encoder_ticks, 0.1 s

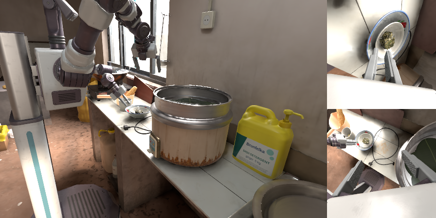R joints -9 135 39 133 -35 22 -40, 434 -158 393, 45 40 -80, 67 -74 0, 104. L joints 68 61 -78 136 -58 -34 26, 466 178 90, 51 -34 -79, 66 -43 62, 18. Torso joints 614. Camera -50 -979 516, 55 76 -34, 82 -57 4
1947,3580,2491,3565,1645,2298,1589,104,2826,2743,1159,3593,1392,1662,2346,18,614

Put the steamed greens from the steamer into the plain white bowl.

1947,3581,2491,3564,1645,2298,1588,104,2943,2743,1168,3646,1291,1739,2479,58,614
